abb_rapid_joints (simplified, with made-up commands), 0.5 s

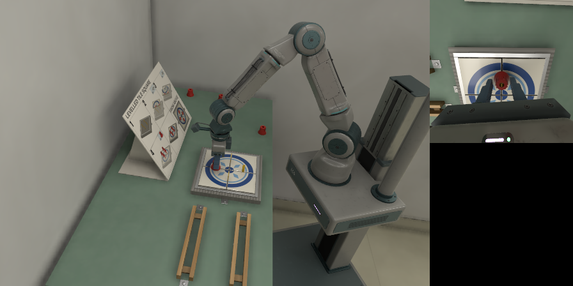R joints 46 28 39 117 -26 42 -153, 484 -109 61, 1 -1 -100, -30 -95 0, 38. Torso joints 498. Base. Camera 809 797 915, -26 -74 -62, -96 27 7
MoveAbsJ [45.9,28.4,38.5,117.5,-26.5,42.3,-153.3], v10, fine, tool0;
g_MoveTo 38.3;
Set_torso [498.4];
Set_base [0.0,0.0,0.0];

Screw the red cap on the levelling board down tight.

MoveAbsJ [39.0,26.4,29.9,117.3,-20.1,40.9,-124.2], v80, fine, tool0;
g_MoveTo 20.3;
